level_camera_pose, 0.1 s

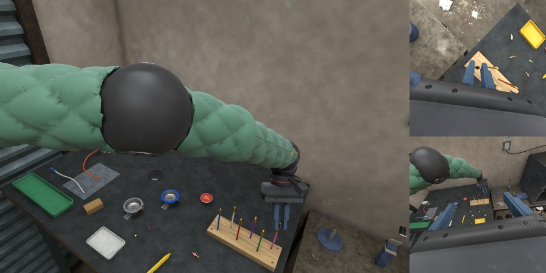R -16 167 31, 44 34 83, 89 -5 -45, 110. L 256 584 441, 1 87 -50, -100 0 -2, 15. Camera 727, 3 54 84, 100 -6 0
R496542258544534583589495455110 L564646360501587450400500498015

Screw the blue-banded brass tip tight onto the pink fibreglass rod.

L564646360525587457414500449015
